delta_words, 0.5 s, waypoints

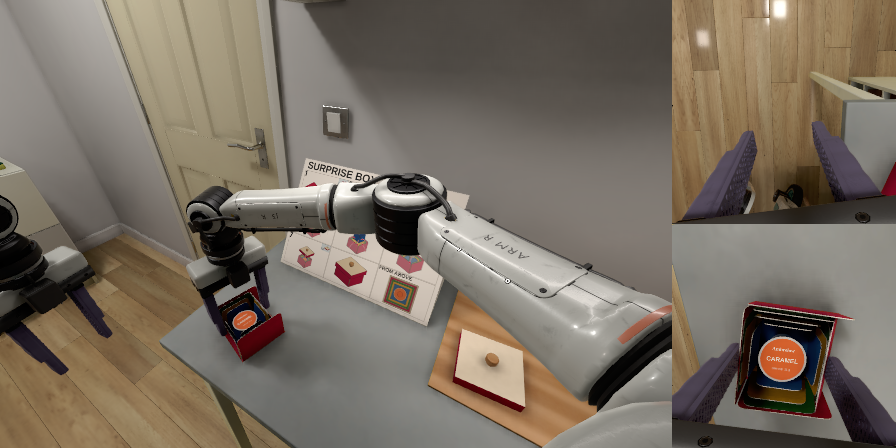R -195 486 380, 0 100 0, 73 0 68, 88. L -428 432 271, 0 100 0, 39 0 92, 59. Base. Camera 550, 0 56 83, 100 0 0

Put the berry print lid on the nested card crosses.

R up 2 tipaway 0 open 21 L right 0 B500500500
